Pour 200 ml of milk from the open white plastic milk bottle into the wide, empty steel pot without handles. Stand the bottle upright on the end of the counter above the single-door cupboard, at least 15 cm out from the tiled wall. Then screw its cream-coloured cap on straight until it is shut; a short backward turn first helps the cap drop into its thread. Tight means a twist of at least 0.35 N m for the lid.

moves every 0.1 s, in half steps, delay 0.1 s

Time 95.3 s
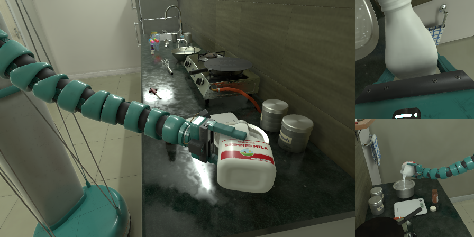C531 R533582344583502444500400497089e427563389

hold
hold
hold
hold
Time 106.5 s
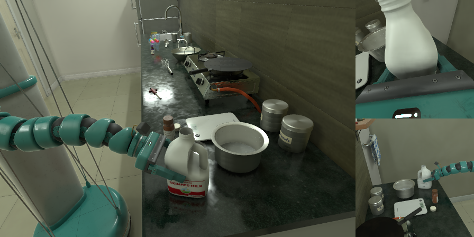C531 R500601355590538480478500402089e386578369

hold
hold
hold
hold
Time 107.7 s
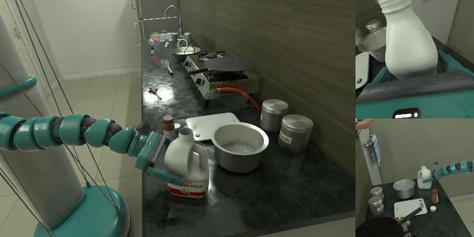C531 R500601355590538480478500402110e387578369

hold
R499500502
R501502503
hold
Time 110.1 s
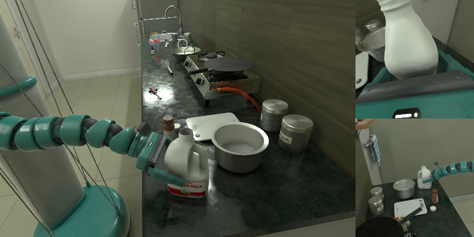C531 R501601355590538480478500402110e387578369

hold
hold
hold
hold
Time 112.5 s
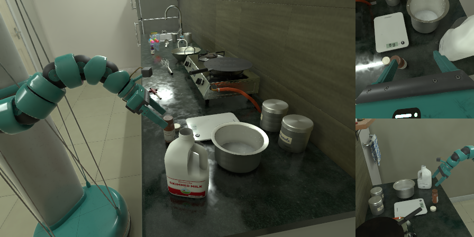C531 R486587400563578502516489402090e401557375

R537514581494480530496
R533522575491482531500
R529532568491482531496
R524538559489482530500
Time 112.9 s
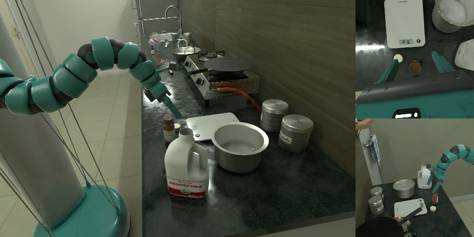C531 R493590414546589505530490405082e415552387

R512548549489482530496
R504550544489482530500
R494552536491484531496
R485554531491484531500
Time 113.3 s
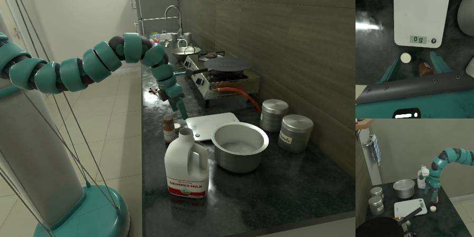C531 R496601425523597504545493411074e428545403

R481548525492486529496
R477540522494486523500
R479528516494490517496
R487516508496494511500e518472532
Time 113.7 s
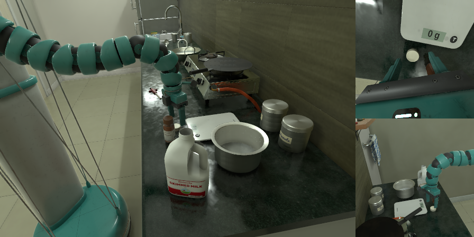C531 R492611430502600501556499417066e437538418

R490508503498498506496
hold
R501498498500500500496
hold
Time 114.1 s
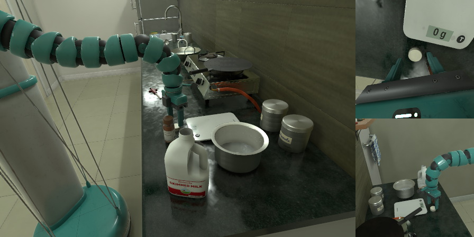C531 R491612431499600500557500418058e438536420

hold
hold
hold
hold
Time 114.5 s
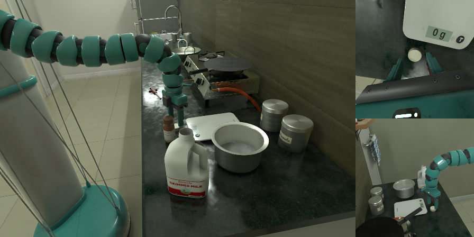C531 R491612431499600500557501418058e438535420

R497498501499500497497
R497498501499500497497
R497500501500500500500
hold
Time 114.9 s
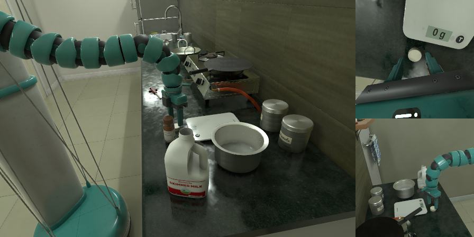C531 R491612431500600499557499418055e438536420

R500498500
hold
hold
hold
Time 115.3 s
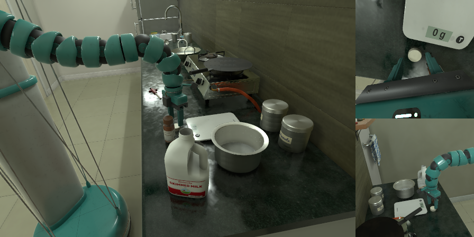C531 R491612431500600500557500418055e438535420

hold
R498504499
R498512499
R496522499
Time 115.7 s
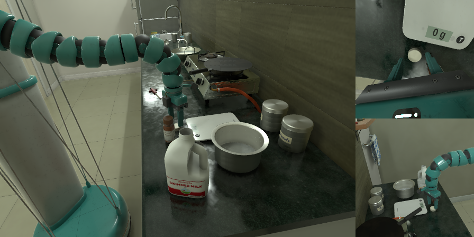C531 R491614431500600500557500418055e438536420

R496526499501498498500
R496524499
R496516501
R497508503
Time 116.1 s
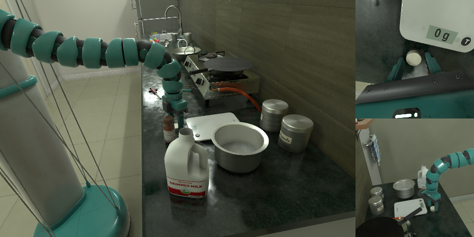C531 R491618430500600500558500418055e438537421

R497502501
hold
hold
hold
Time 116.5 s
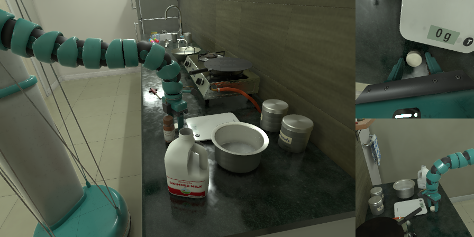C531 R491619430500600500558500418055e438537420

hold
hold
R497504501
R497508501500502500500
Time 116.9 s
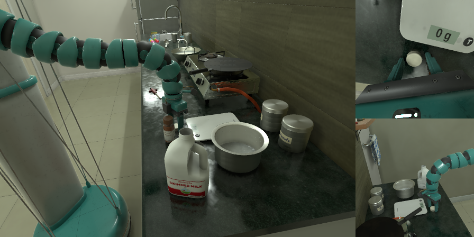C531 R491619430500600500558500418055e438538421

R497508501
R498506499
R498498499
hold
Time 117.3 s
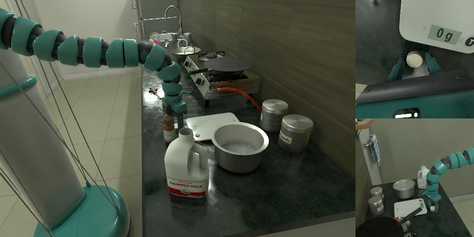C531 R490620430500600500557500418055e439537421

hold
hold
hold
hold
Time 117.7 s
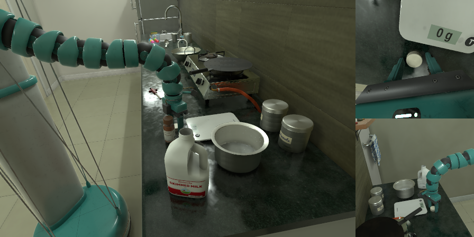C531 R490620430500600500557500418055e438538421

hold
hold
hold
R499498502500500500497
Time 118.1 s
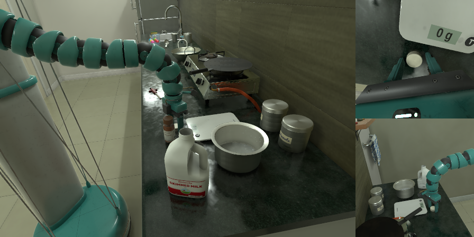C531 R490620430500600500557500418055e438538421

hold
hold
hold
R498498499498500499497
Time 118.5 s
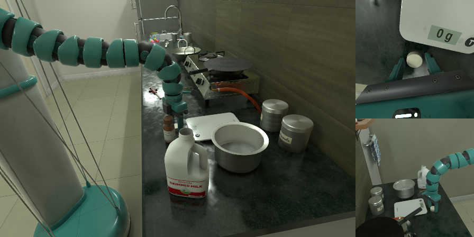C531 R491620430500600500557500418052e439537421

hold
R497500501500500500497
hold
R498498499500500500497
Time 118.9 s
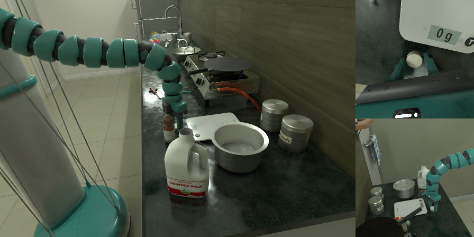C531 R491620430500600500557500418046e439537421

hold
R497498501500500500497
hold
R497498501500500500497
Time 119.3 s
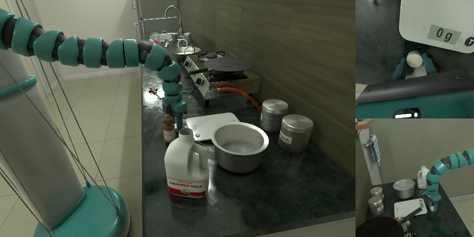C531 R490620430500600500557500418040e439537421

hold
hold
R500500500
hold
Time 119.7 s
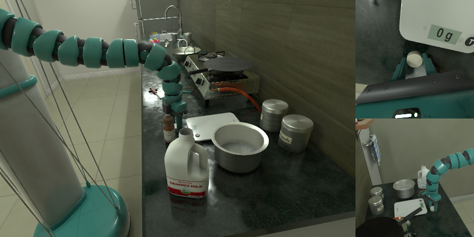C531 R490620430500600500557500418040e439537421

hold
hold
hold
hold
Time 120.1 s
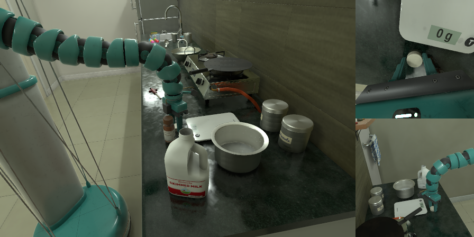C531 R491620430500600500557500418040e439537421

hold
hold
hold
hold
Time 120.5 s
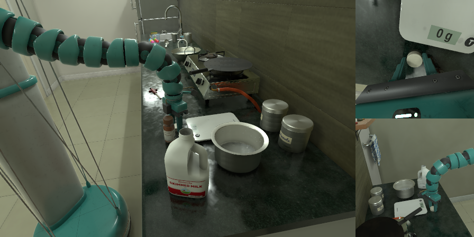C531 R491620430500600500557500418040e439537421

hold
hold
hold
hold
